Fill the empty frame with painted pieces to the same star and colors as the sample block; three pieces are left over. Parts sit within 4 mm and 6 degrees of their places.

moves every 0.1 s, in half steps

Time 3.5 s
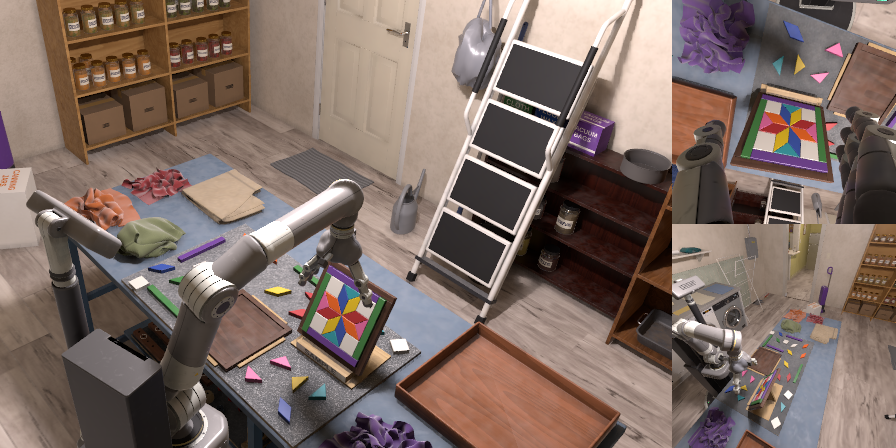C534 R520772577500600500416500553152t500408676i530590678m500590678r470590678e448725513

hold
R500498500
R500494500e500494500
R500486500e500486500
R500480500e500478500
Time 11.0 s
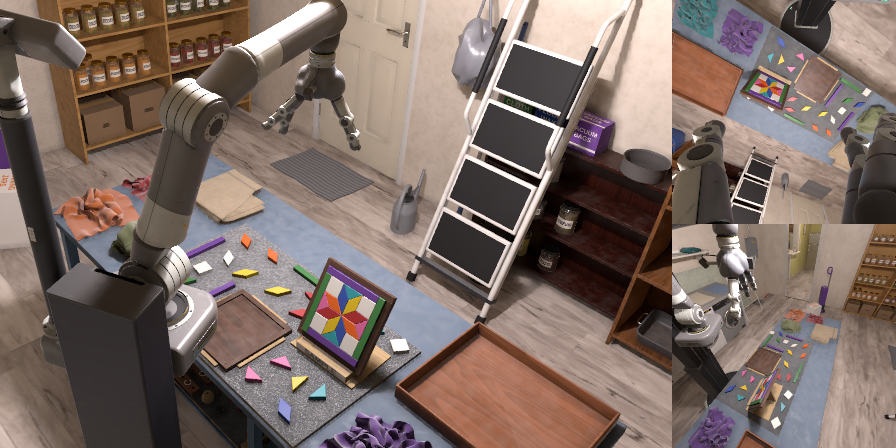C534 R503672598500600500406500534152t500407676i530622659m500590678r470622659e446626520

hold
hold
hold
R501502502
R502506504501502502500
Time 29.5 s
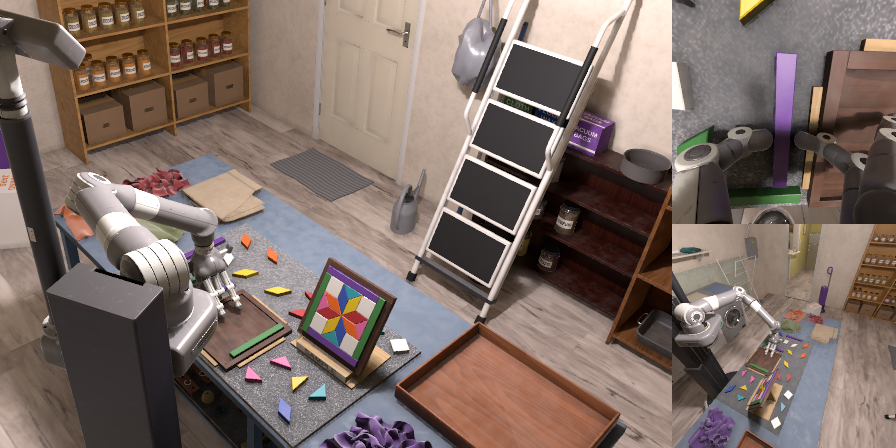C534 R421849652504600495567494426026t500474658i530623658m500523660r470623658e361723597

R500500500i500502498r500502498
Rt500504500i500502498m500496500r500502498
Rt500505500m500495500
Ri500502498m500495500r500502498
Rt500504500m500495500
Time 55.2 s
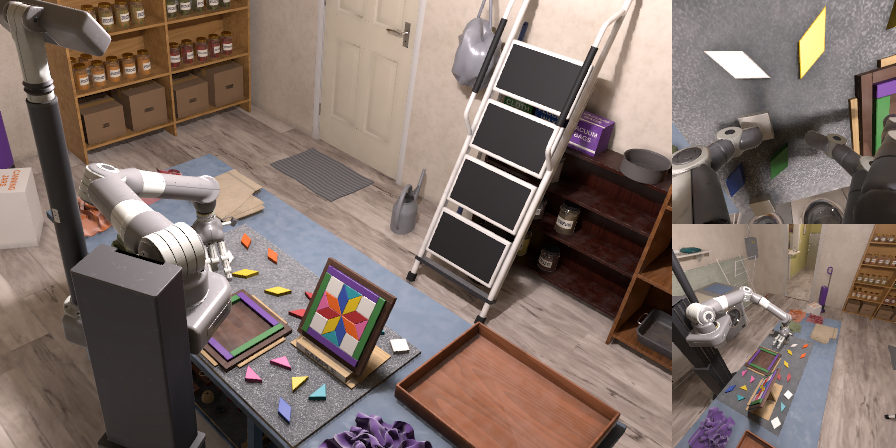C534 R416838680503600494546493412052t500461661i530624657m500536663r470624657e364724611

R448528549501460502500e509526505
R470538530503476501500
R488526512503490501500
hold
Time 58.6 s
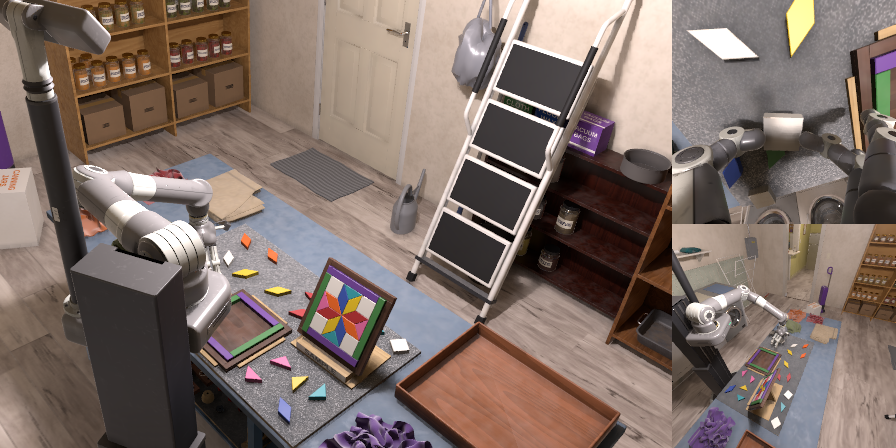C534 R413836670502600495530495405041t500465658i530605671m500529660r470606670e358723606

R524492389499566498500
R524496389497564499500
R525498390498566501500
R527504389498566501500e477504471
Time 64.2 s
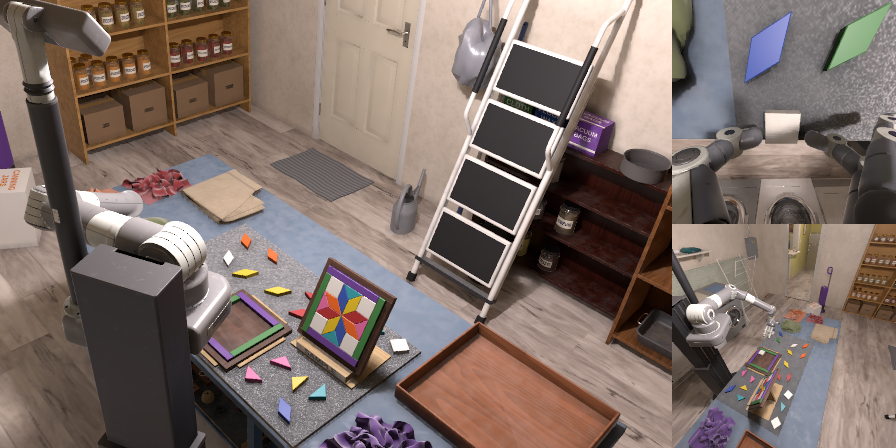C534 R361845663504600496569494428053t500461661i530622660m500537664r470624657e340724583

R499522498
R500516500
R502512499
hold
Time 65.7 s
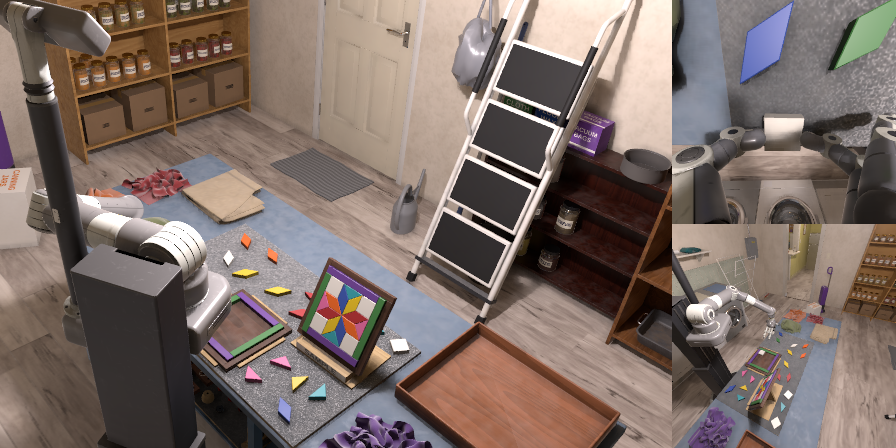C534 R361849663504600496569494428041t500466658i530621661m500530660r470624657e341727584

Rt500499500i500502498m500497498r500498502
Ri500499501m500496498r500495505
R500498500t500502499i500497503r500493506
R500492500i500496503r500492506
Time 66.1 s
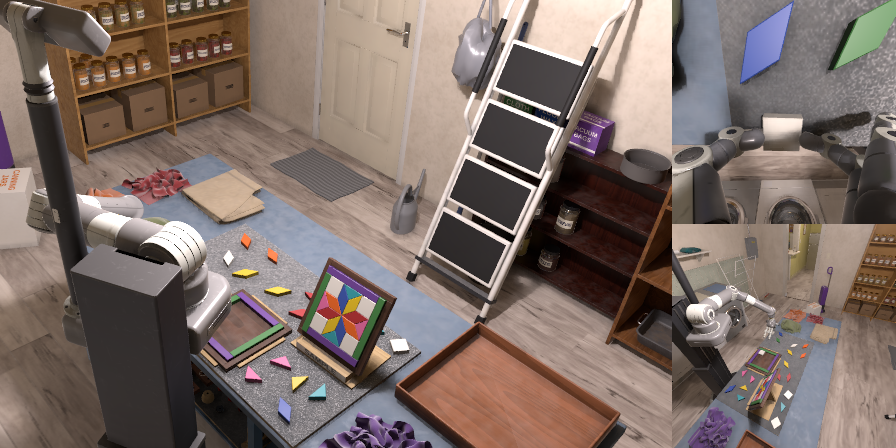C534 R361848663504600496569494428041t500464658i530618663m500528660r470619662e341727584

R500486500t500502499i500496503r500493505
R502474499i500497502r500492506e496488497
R502456499i500496503r500492505e494474492
R510454493500504500500i500496503r500493505e493470490
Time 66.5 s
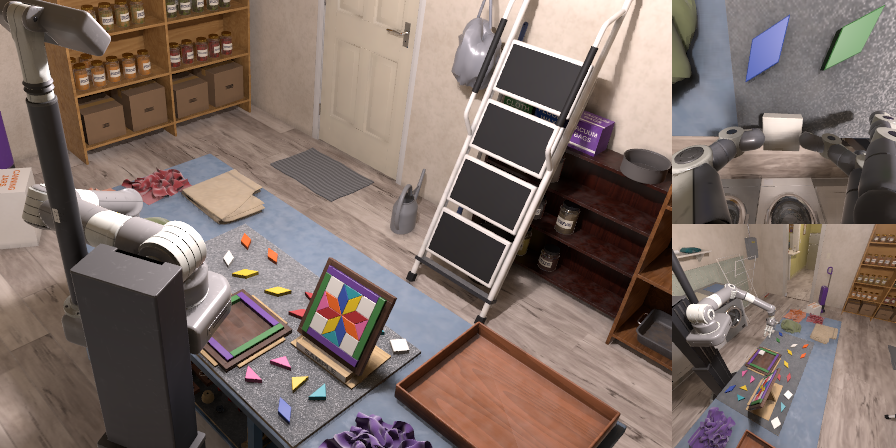C534 R361842663504600496569494428041t500464658i530614666m500528660r470611668e340723582

R525468479500514500500i500496503
R550482461498526501500
R573484445498538501500
R585486432500544500500i500500499m500498500e490480480
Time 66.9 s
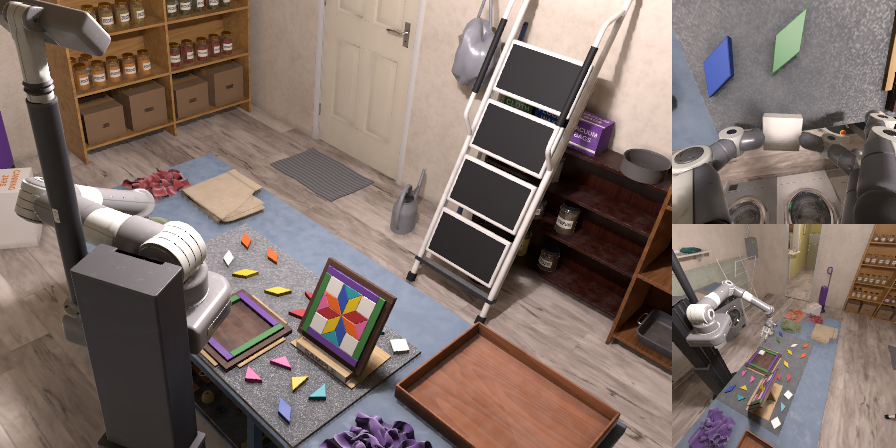C534 R374837652502600495550495414041t500464658i530610669m500528660r470607671e338717579

R586486430499546498500e494488483
R589490431497546499500t500502499i500499500e497488493
R589492431497546499500i500496502e500494500
R588494433497546499500m500497499
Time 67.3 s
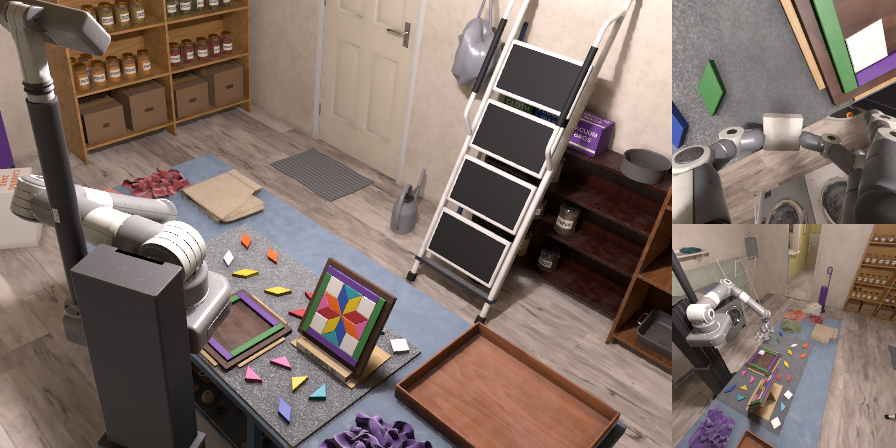C534 R394834636501600494516494401041t500465658i530608669m500529660r470607671e337714577

R588498429497546499500
R587498432499546498500
R587502432499546498500i500499501e517512530
R587504432498546501500e518516538
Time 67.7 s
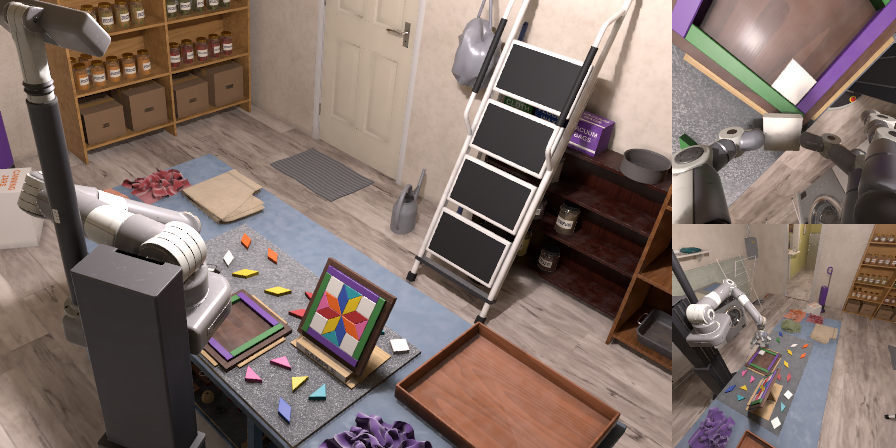C534 R411834623499600494484494401041t500465658i530606670m500529660r470607671e339714582

R587506432498546501500e524522546
R589508431497546499500
R589510431499546498500
R585514432499544498500e548536563
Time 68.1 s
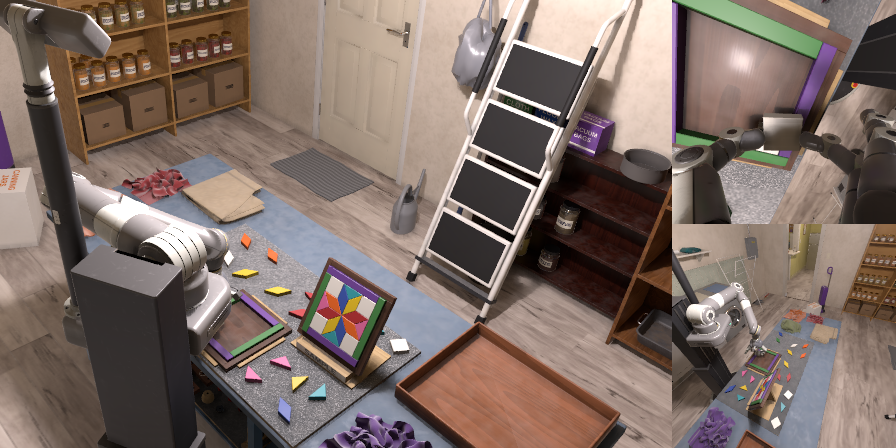C534 R433836605497600495446494416041t500465658i530605671m500529660r470607671e347720594

R581514437499542498500e557542564
R566516448500534500500e554540556
R543522466498522501500
R522518481497512499500
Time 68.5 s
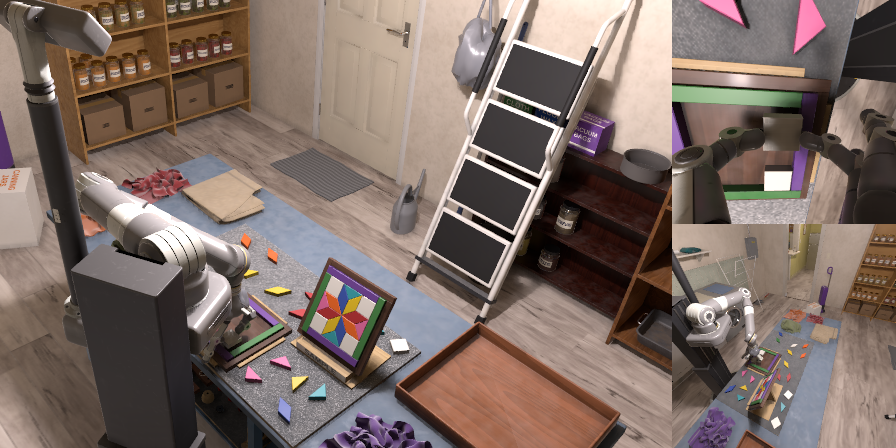C534 R445841595495600495429493430041t500465658i530605671m500529660r470607671e359728606

R507508492
hold
hold
hold
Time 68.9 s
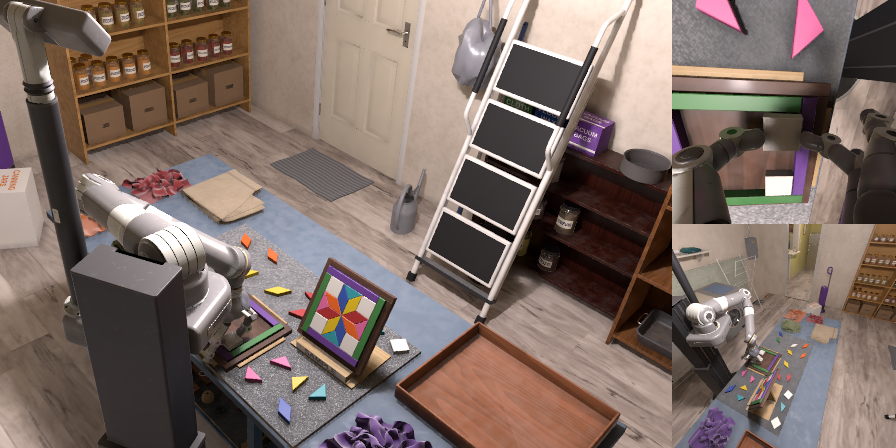C534 R445841595496600495428493431041t500465658i530605671m500529660r470607671e360730607

R499502503i500501499m500498499r500501499
R499504503503498501500t500501499i500502499
R500506500i500504498r500502498
R502508499500500500500i500504497r500503498
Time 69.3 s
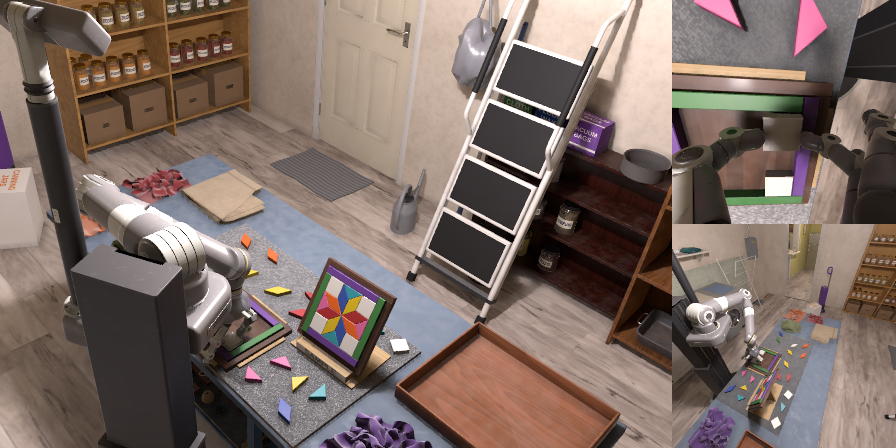C534 R445842595495600496429494430041t500465658i530608670m500529660r470607670e360730607

R500510500i500504497m500499500r500504497
R500510500i500504497r500504497
R499510498i500504498r500504498
R500508496i500503498m500499499r500503498
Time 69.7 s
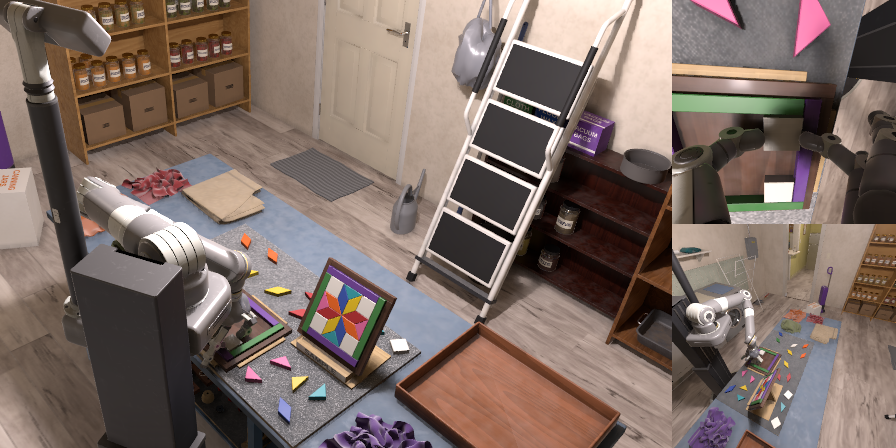C534 R445845595496600496428494430041t500465657i530612666m500529660r470612666e360732607

Rr500502499
R501502497i500501499
Rr500501499
R500500500
Ri500501499r500501499
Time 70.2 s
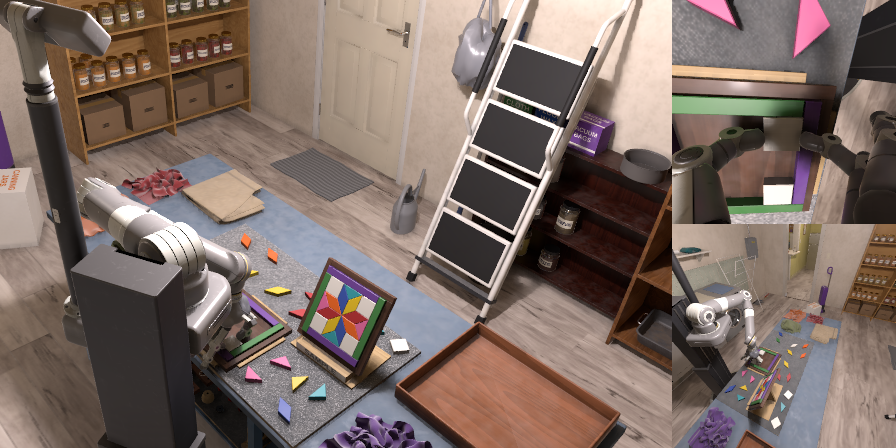C534 R445845594496600496428494430041t500465657i530614665m500529660r470614665e360733607

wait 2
Rt500501500m500499500r500499500
R500498500t500499501i500499501m500501500
R500494500t500498504m500503500
R500490500i500500501r500501500
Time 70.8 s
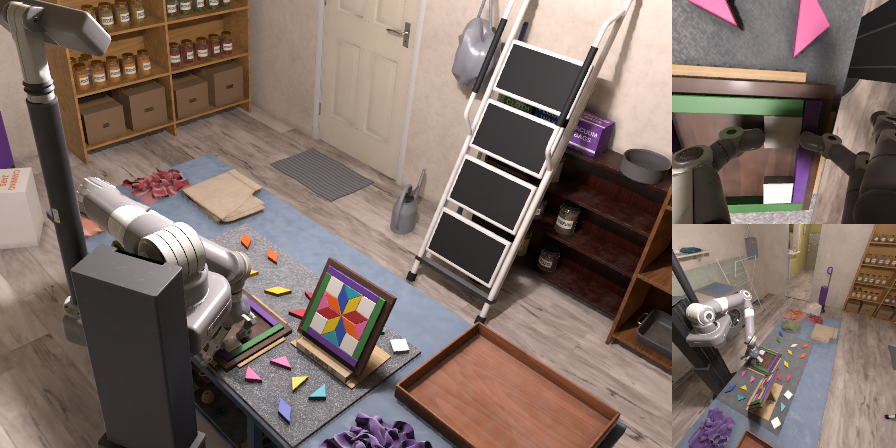C534 R445845594496600496428494430043t500464658i530614665m500530660r470613665e360732607

R500484500t500499500i500505496m500505500r500505497
R504480498i500507494r500507495e498490501
R520480495500494500500i500508494r500508494e512498512
R541480489500488500500t500500499i500506495r500506495e534502530
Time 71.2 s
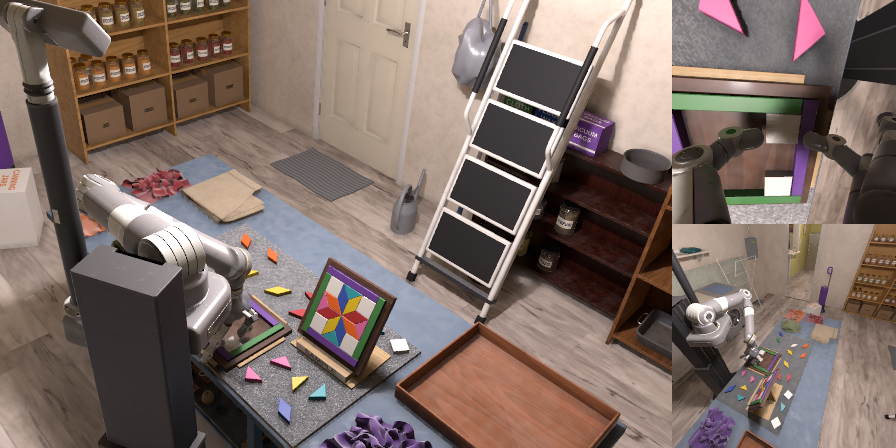C534 R447841594496600496430494429048t500463659i530621660m500534660r470621660e361730608

R568484480500480500500e565514548
R590490475500474500500i500502499r500501499e590528559
R598496473500472500500r500504496e598534557
R596500474500472500500e603536548
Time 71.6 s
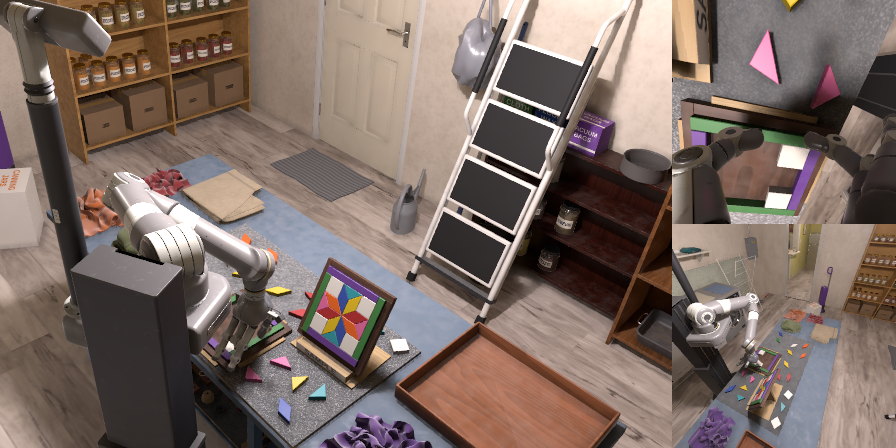C534 R465838588496600495444494417048t500463658i530624657m500535660r470622660e379735620

R590506475500474500500r500504496e599534539
R584512475500476500500e590532530
R560522482499484498500r500504496
R535528490501490497500
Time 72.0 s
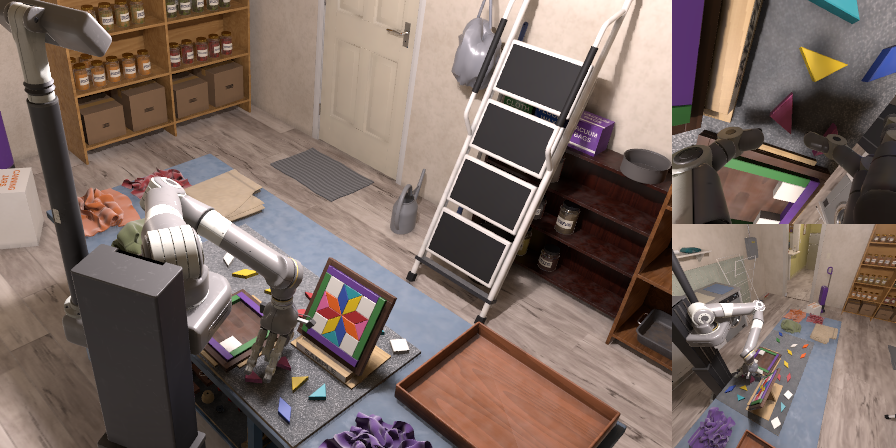C534 R482840584497600494459493409048t500463658i530625657m500535660r470622659e399742626

R515520495
Rr500503497
hold
hold
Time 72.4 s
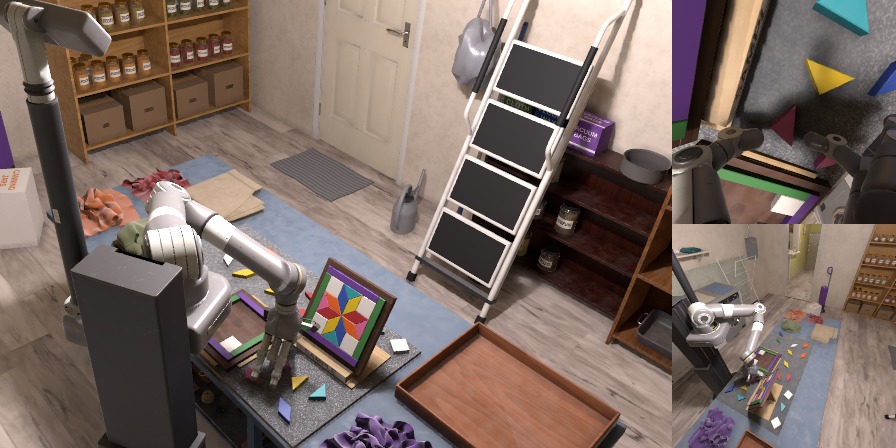C534 R485844583498600494462494408048t500463658i530625657m500535660r470622660e401745626

R498510501m500499500r500503497
R500520500t500501500i500497503m500498499r500501499
R500520500t500503500i500501500m500497500r500504497
R500516500t500501500i500499501m500498500r500503497
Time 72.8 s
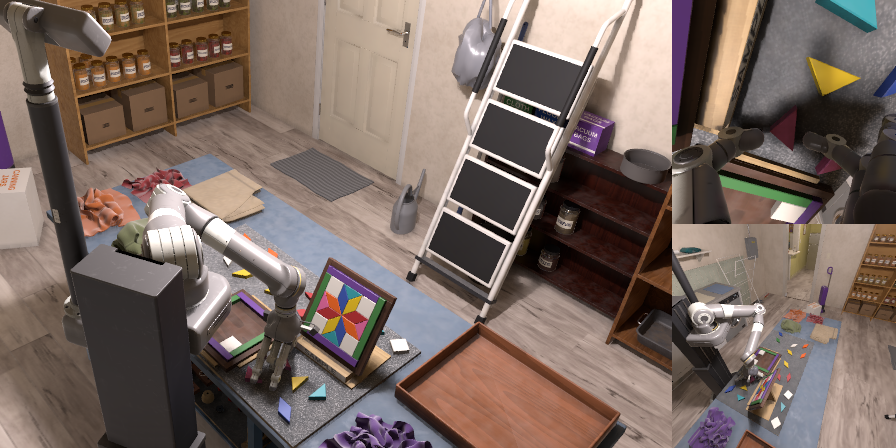C534 R485846583498600494462494408047t500463658i530624658m500534660r470620661e401747626

R500512500t500501499i500498501m500499500r500501499
R500508500t500499500i500501499r500502498
Ri500501499m500498499r500499501
Ri500501499r500496503
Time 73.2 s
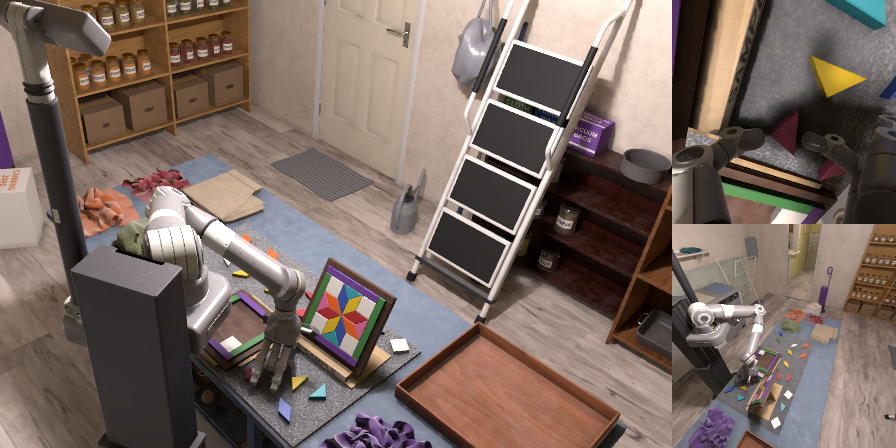C534 R485849583498600494462494408044t500465658i530621660m500532660r470623658e401748625

Rr500495504
Ri500499500m500499500r500495504
Rt500501499m500498500r500496503
Ri500501499r500495504
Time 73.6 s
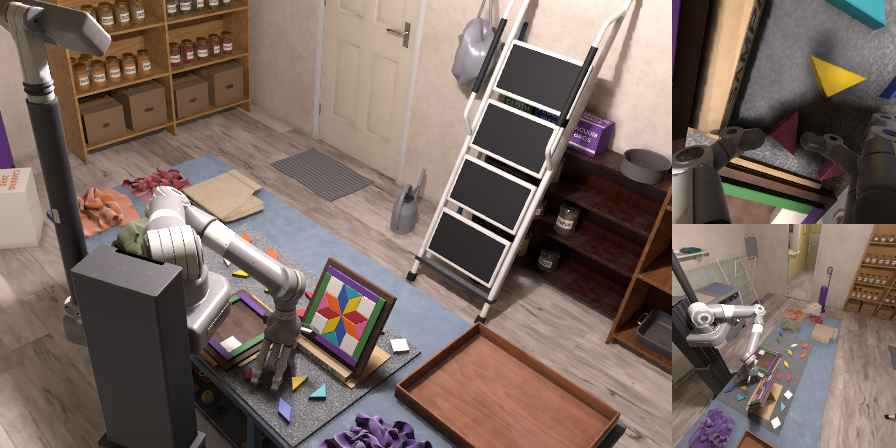C534 R485849583498600494462494408042t500464658i530616665m500530659r470617663e401748625

Ri500502498r500495504
Rt500503500i500502498m500497500r500495503
Rt500505500i500510491m500498501r500510492
Rt500506500m500496501
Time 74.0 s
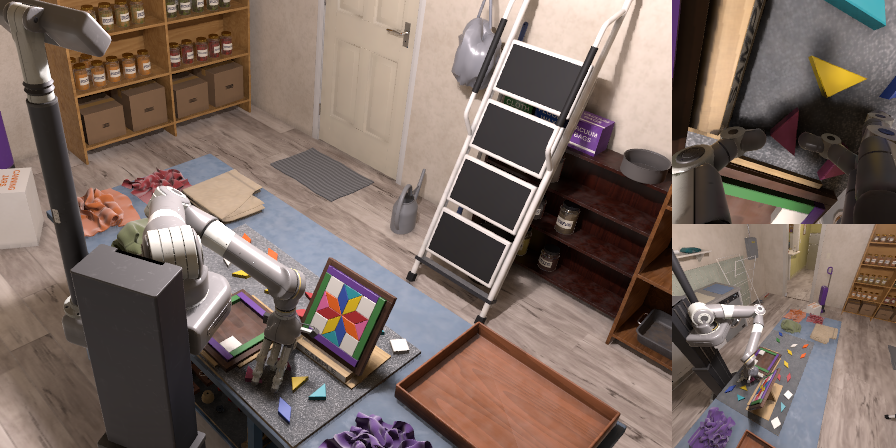C534 R485849583498600494462494408037t500467658i530613667m500527659r470614665e401748625

Rt500505500m500496501
Rt500504500m500495500
Rt500503500m500495500
Rt500503500m500495500
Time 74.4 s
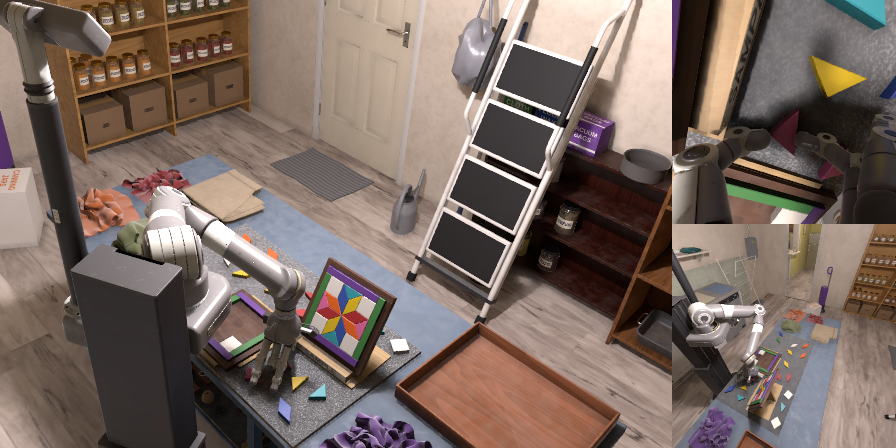C534 R485849583498600494462494408028t500472658i530619662m500523660r470624658e401748625

Rt500504500m500499500
Rt500500499i500505496m500497498r500499500
Rt500500499i500502498r500497503
R502500499i500499500r500494505
R502496499t500502499m500496499r500492506
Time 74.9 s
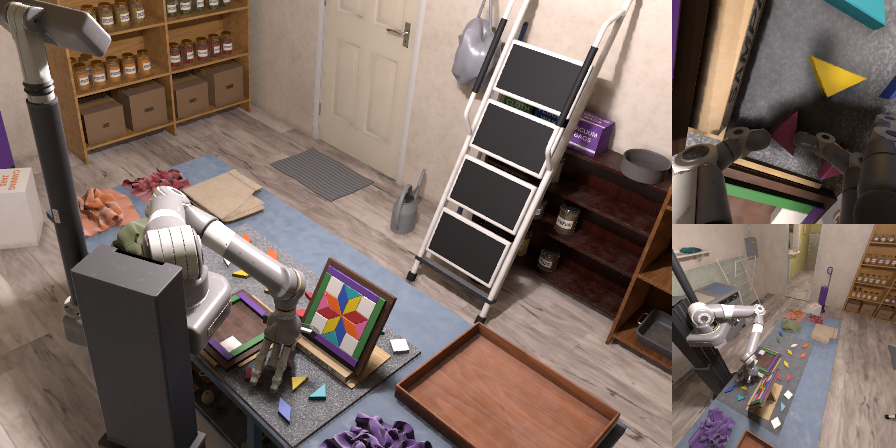C534 R485849583498600494462494408027t500472658i530619662m500522660r470623659e401748625

R500490500i500499500
R500482500r500494504e496492502
R500464500r500495503e498480505
R498452501500496500500e497468508
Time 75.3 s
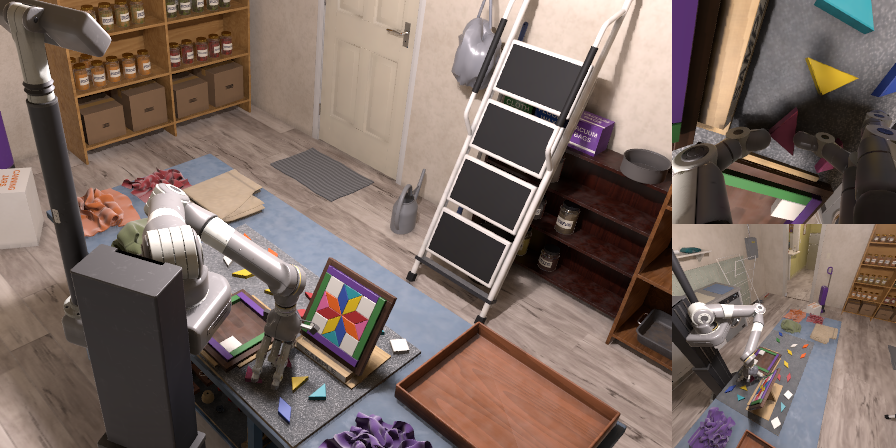C534 R485844583498600494462494408027t500472658i530611668m500522660r470613666e401745626

R488462508500486500500e486468502
R477480518500474500500e466478494
R463488529498456501500e439486483
R453492536498442501500e426484476
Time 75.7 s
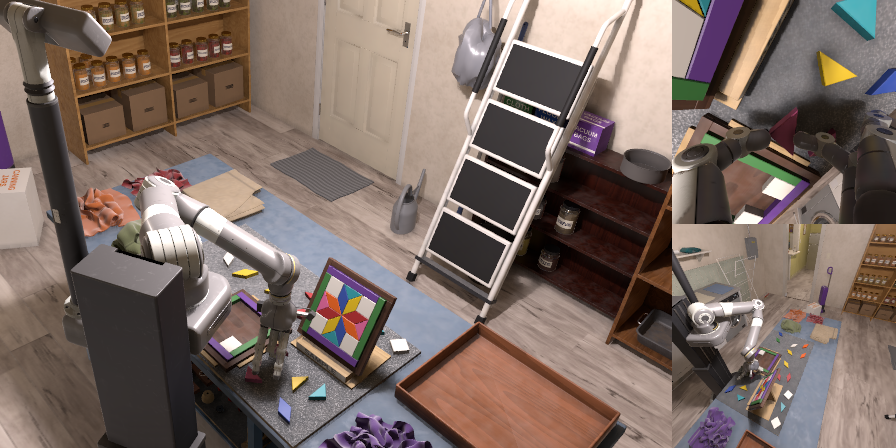C534 R480838587499600494482494402027t500472658i530611668m500522660r470611667e392740625

R448496539500438500500e425484469
R448498539501438502500e424488466
R448500539501438502500
R448504540500438500500
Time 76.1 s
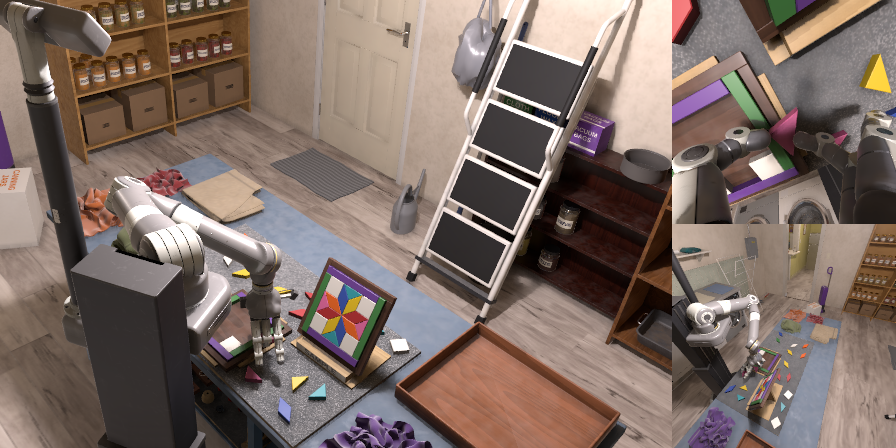C534 R468837595502600494531494405027t500472658i530611668m500521660r470611667e375737617

R452506539500442500500
R455508535501448502500e449498463
R467514525501462502500
R482518513500476500500
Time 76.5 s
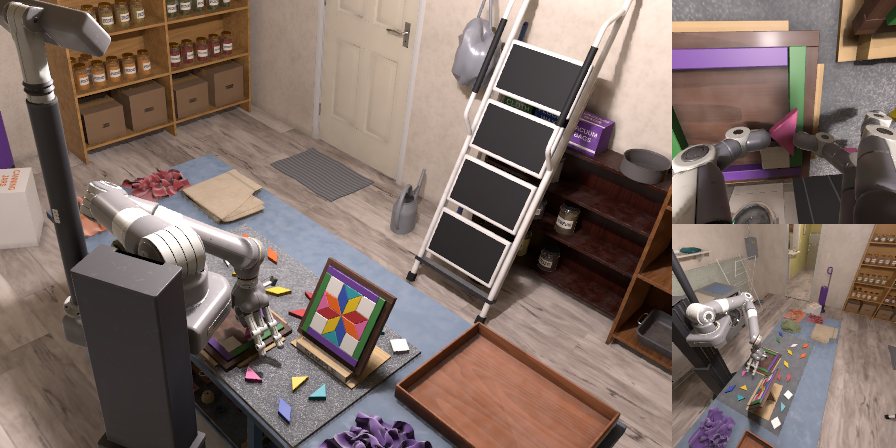C534 R459840603504600495565494424027t500472658i530611668m500521660r470611667e364736609

R492514506
R496504502503498501500
hold
R502500499500500500500
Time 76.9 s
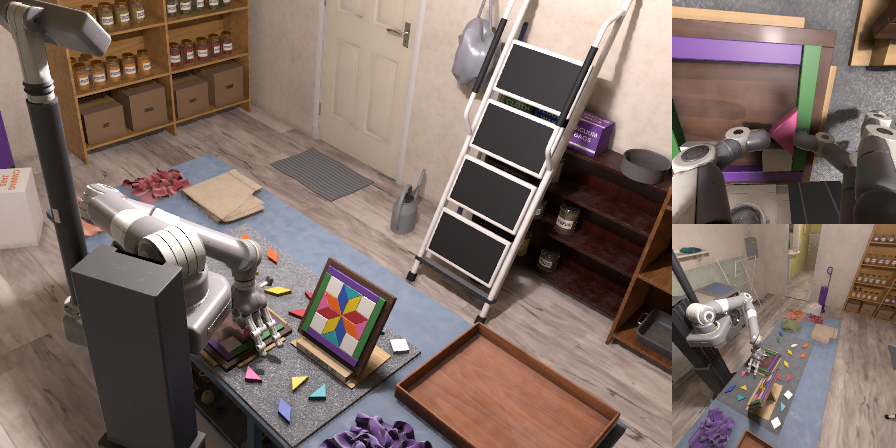C534 R458841604504600496569494428027t500472658i530611668m500521660r470611667e362737608

hold
R502502499
R501504497i500506495m500497499r500501500
R499506498i500507495r500502499
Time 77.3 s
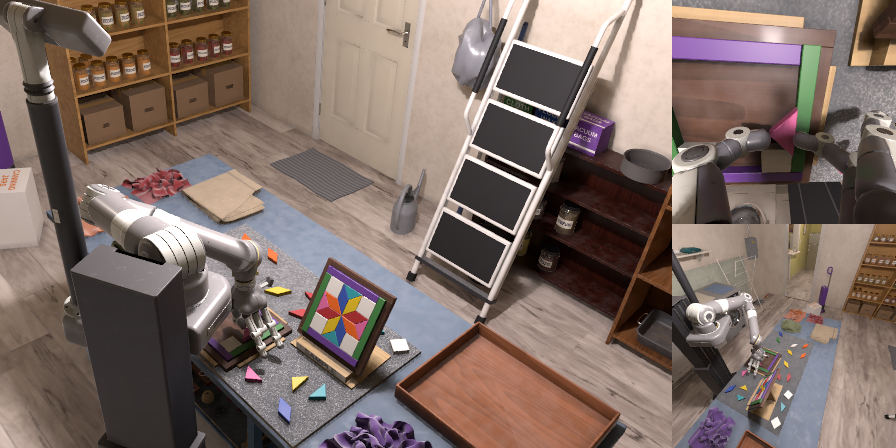C534 R458842604504600496569494428027t500472658i530611668m500522660r470611667e363738608

R499508498500498500500t500502500
R500510500r500502499
R500510500i500504497
R502510499
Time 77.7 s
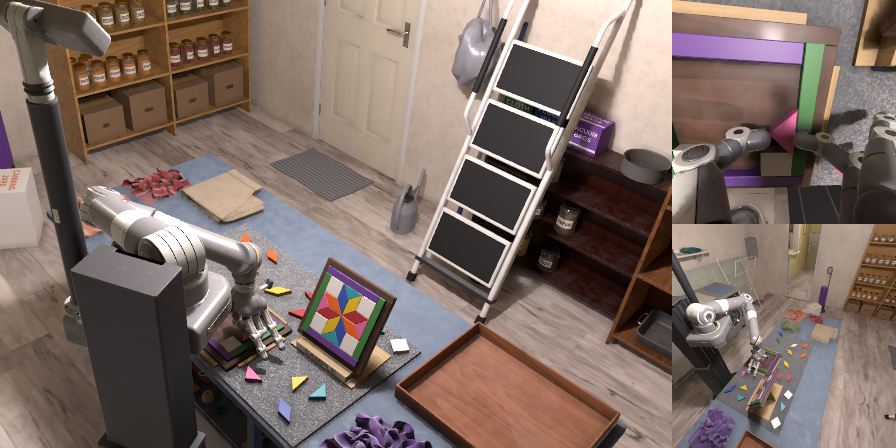C534 R458844604504600496570494428026t500472658i530617664m500521660r470614666e363739608

R503510496
Rr500501499
R500502500
hold
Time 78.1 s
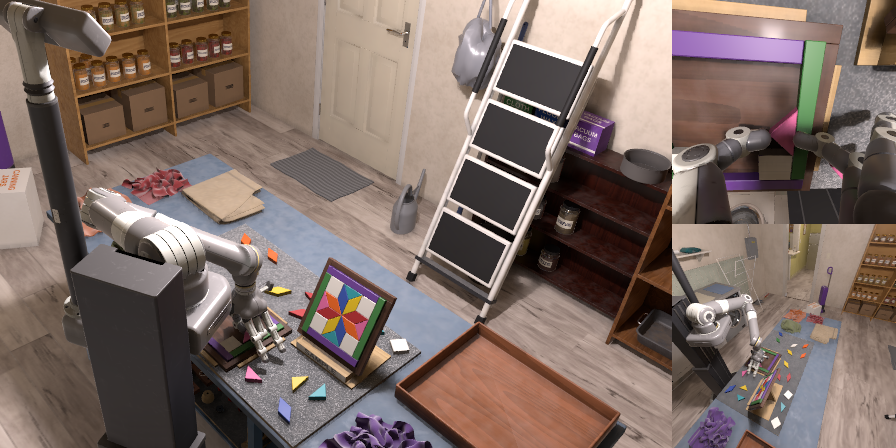C534 R458845603504600496569494428026t500472658i530619662m500521660r470615665e363740608

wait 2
R500498500t500501499m500499499
R500496500t500500499m500499500
R500494500t500498500m500502500
R502492499t500497500m500503500
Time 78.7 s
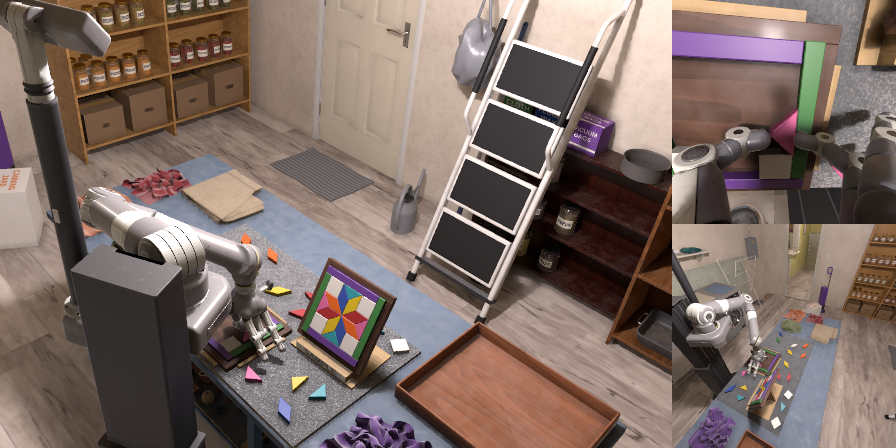C534 R458845603504600496569494428027t500471658i530619662m500522660r470615664e363740608

R502482499t500495500i500501499m500507500r500501499
R500472504t500490503i500503497m500514503r500505496
R496474524504500505500i500505496r500507495e504478509
R490482549509500509500i500505496r500507495
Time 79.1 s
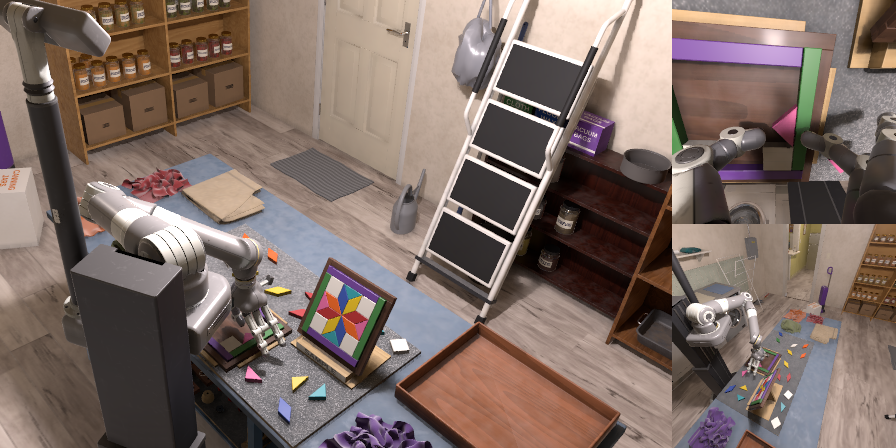C534 R458840605503600497569496428047t500464660i530621660m500534663r470620661e363736609

R491490582r500504496
R496494606i500501499r500502498e510484511
R509492616500490500500r500502498e522494518
R528492613500480500500i500502498r500503497e541502529
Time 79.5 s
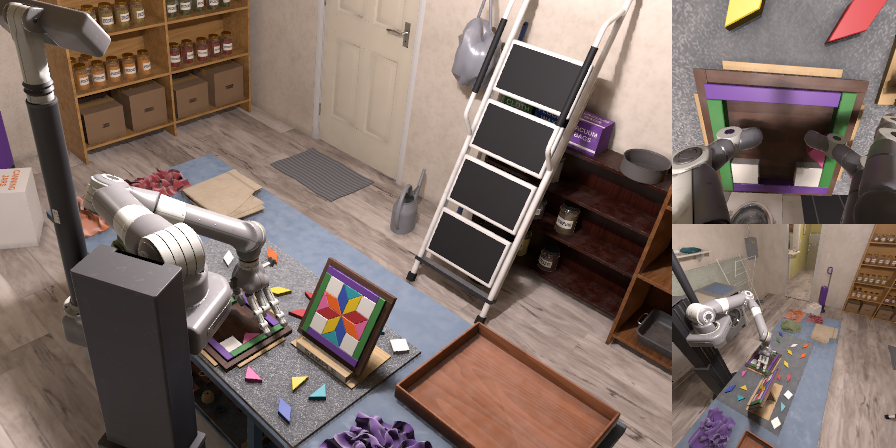C534 R457838627500600499572499430052t500461661i530622659m500536663r470621660e367732613

R554494603501476502500r500505496e560502542
R576496588503476501500e579506549
R593498569502476499500r500503497
R605496552502474499500
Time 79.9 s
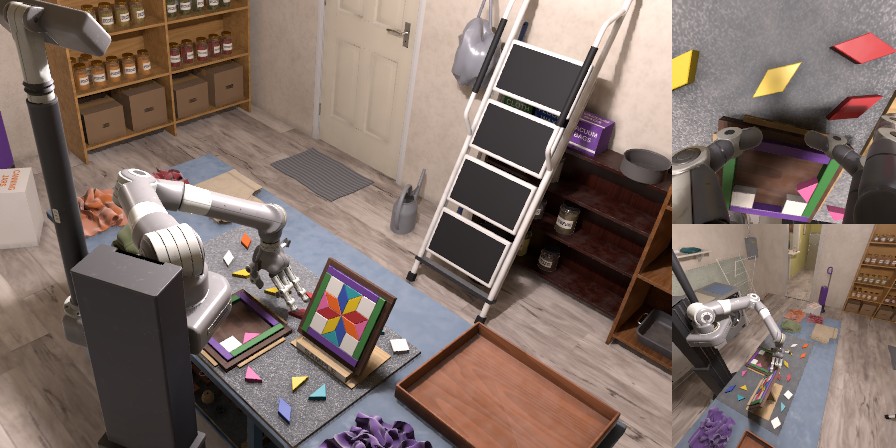C534 R473837647500600499584500445053t500461661i530622659m500536663r470625657e384733623

R613496537503476501500
R618498523502478499500e607504533
R619498512502478499500e607510524
R617500504502478499500e608508517
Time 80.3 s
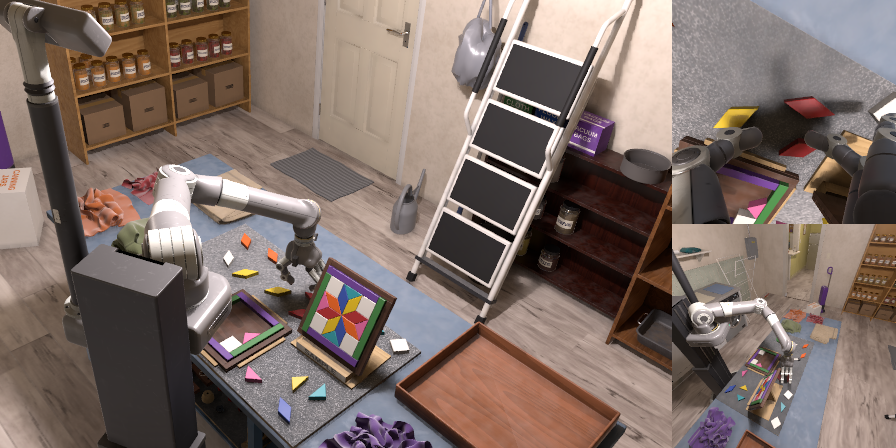C534 R499836653499600499592500461053t500461661i530622659m500536663r470625657e409733630

R620500496504478498500e609506510
R620500491504478498500e613506504
R617502486502480499500e611506495
R617502479502480499500e609506487
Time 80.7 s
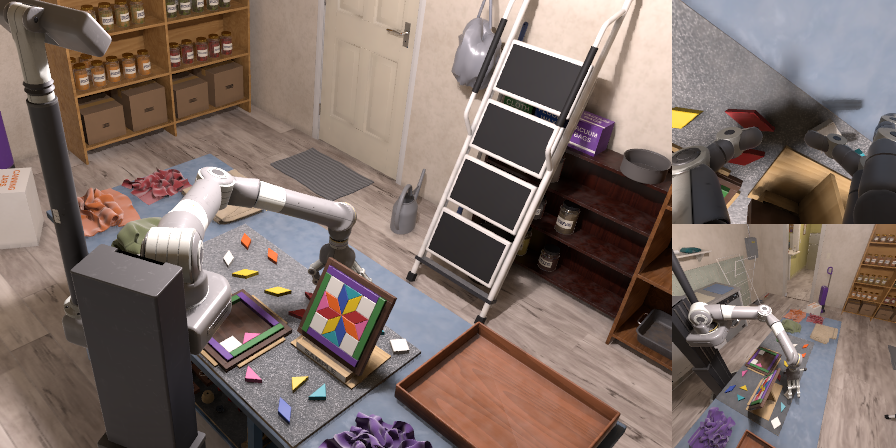C534 R526836651499600499597501478053t500461661i530622659m500536663r470625657e435735631

R616500473502478499500e610504480
R617502466502476499500e606506471
R612504457501476497500e606508467
R606506449502474499500e595508459
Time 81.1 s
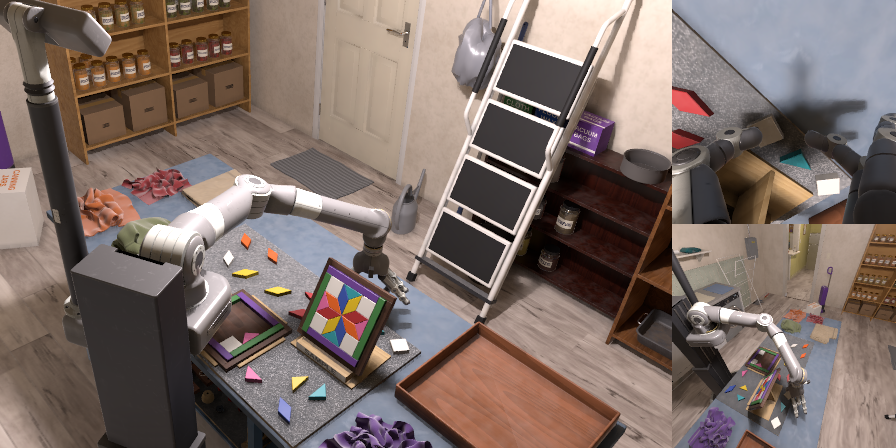C534 R551837644499600499600501496053t500461661i530622659m500536663r470625657e460736624

R598504437504472498500
R587504423504470498500
R569504407502470499500
R547506395501474497500e538496477
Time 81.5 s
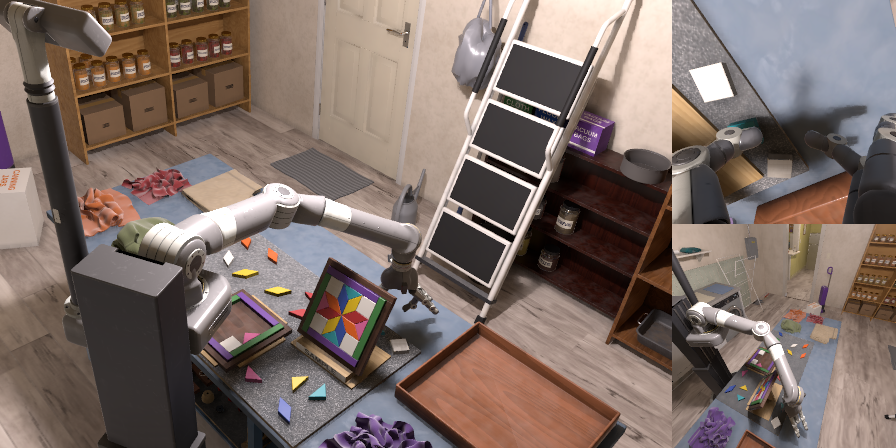C534 R571838627499600500598501519053t500461661i530622659m500536663r470625657e479736615

R522510394501484497500e515498490
R504516398500492500500e508498494
R498524426500498500500
R496528455
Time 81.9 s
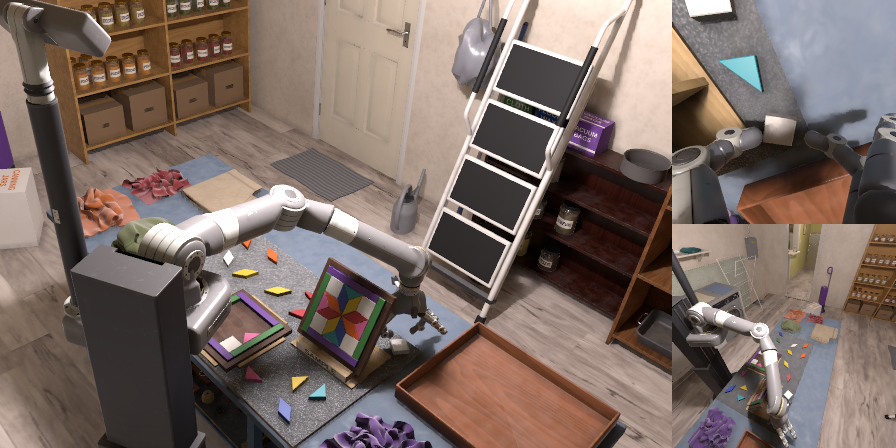C534 R573841605500600501596500528053t500461661i530622659m500536663r470625657e482736613

R496518482
R497506495
hold
hold
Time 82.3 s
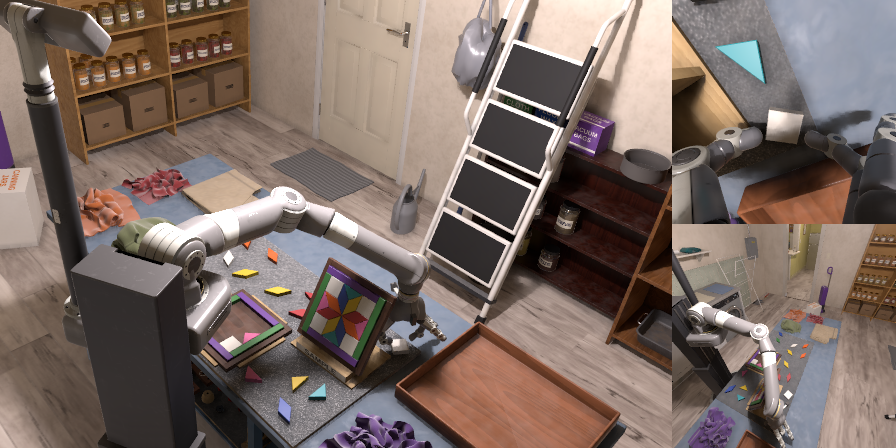C534 R573844603500600500596500527053t500461661i530622659m500536663r470625657e482737612

R500510500
R500520500
R500520500
R501516502
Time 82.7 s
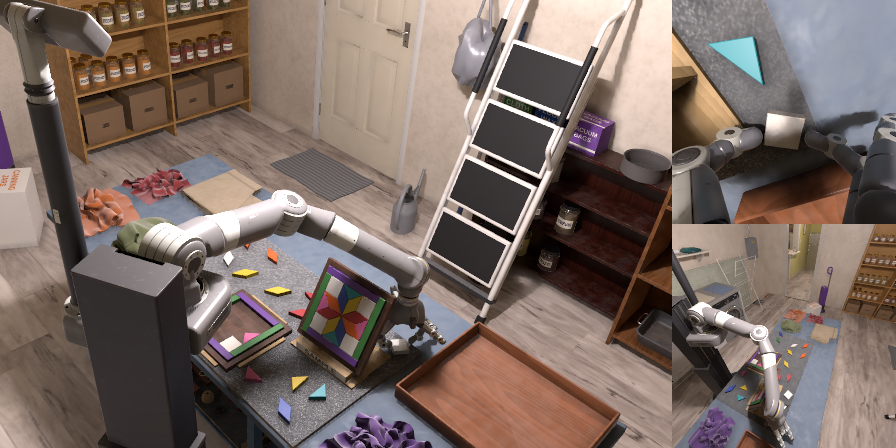C534 R573847603500600500596500527053t500461661i530622659m500536663r470625657e483739611

R500512500
R500508500
hold
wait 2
Rt500505497i500502498m500495497
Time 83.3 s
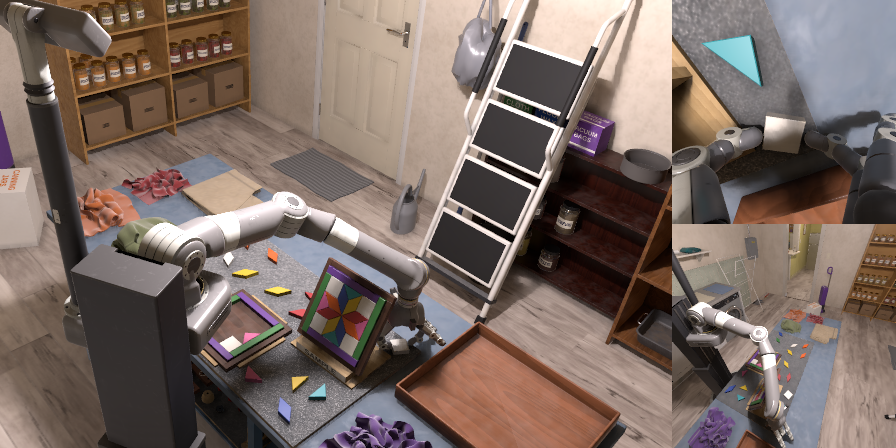C534 R573849603500600500596500527053t500461661i530622659m500536663r470625657e483740611

hold
Rt500505497
Rm500497499
Rm500494499
